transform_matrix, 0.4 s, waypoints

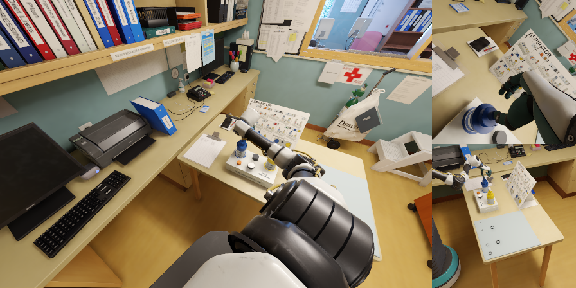R 420 -633 981, 0 1 -100, 53 -85 0, 33, tips 15 23 124, 24 71 125, 6 71 125, -10 41 66, -21 39 59. Base. Head -43 45. Camera 51 -62 1561, 52 -48 -71, -68 -73 0
matrix: 0.850 0.526 0.005 0.420 0.526 -0.850 0.008 -0.633 0.008 -0.004 -1.000 0.981; gripper: 0.033; thumb: 0.015 0.023 0.124; index: 0.024 0.071 0.125; middle: 0.006 0.071 0.125; ring: -0.010 0.041 0.066; little: -0.021 0.039 0.059
base: 0.000 0.000 0.000
head: -0.747 0.786

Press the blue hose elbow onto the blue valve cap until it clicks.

matrix: 0.851 0.525 0.005 0.418 0.525 -0.851 0.006 -0.632 0.007 -0.003 -1.000 0.965; gripper: 0.032; index: 0.024 0.070 0.125; middle: 0.006 0.070 0.125; ring: -0.010 0.041 0.065
base: 0.000 0.000 0.001
